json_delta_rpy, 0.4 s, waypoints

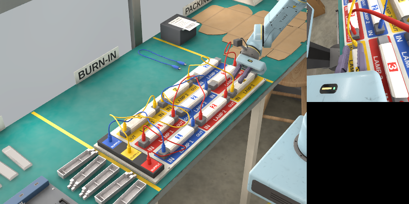R 444 -139 871, 2 88 -47, 100 -3 0, 21. Base. Camera -181 1002 1750, 53 -59 -61, -77 -64 -4

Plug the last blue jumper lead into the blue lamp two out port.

{"arm": {"position": {"x": 55.0, "y": -10.8, "z": 142.8}, "rotation": {"roll": -13.3, "pitch": 0.7, "yaw": -16.0}}}
